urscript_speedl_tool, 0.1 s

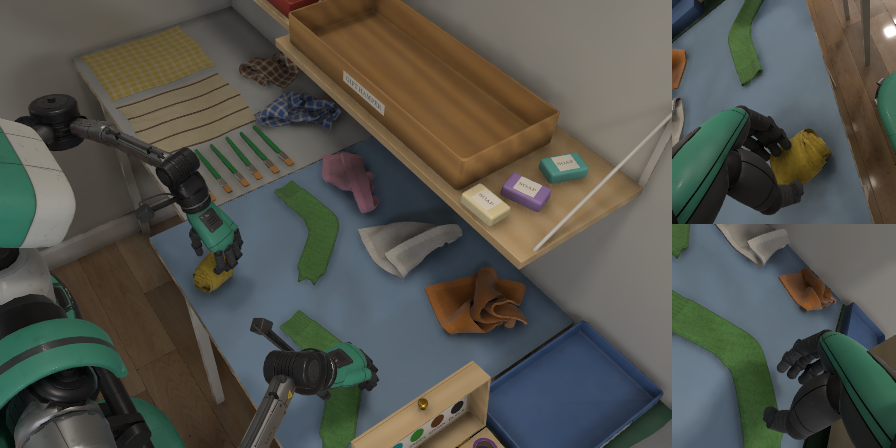R 15 1008 531, 0 100 0, 75 0 66, 42, tips 15 18 124, 21 75 125, 4 76 125, -13 76 122, -27 78 109. L -248 1033 821, -19 97 15, -78 -24 58, 38, tips 15 -20 124, 21 -74 125, 4 -73 125, -13 -74 122, -28 -76 110. Base. Camera 1092, 1 75 67, 100 -1 0

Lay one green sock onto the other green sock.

speedl(in_tool([0.000, 0.000, 0.000, 0.00, 0.00, 0.00]), a=5) # right
rq_move(142) # right
set_thumb([0.000, 0.000, 0.000]) # right
set_index([0.000, 0.000, 0.000]) # right
set_middle([0.000, 0.000, 0.000]) # right
set_ring([0.000, 0.000, 0.000]) # right
set_little([0.000, 0.000, 0.000]) # right
speedl(in_tool([0.004, 0.003, -0.026, 0.00, 0.00, 0.00]), a=5) # left
rq_move(150) # left
set_thumb([0.000, 0.000, 0.000]) # left
set_index([0.000, 0.000, 0.000]) # left
set_middle([0.000, -0.011, 0.000]) # left
set_ring([0.000, -0.009, 0.000]) # left
set_little([0.000, -0.013, 0.000]) # left
set_base([0.000, 0.000, 0.00])
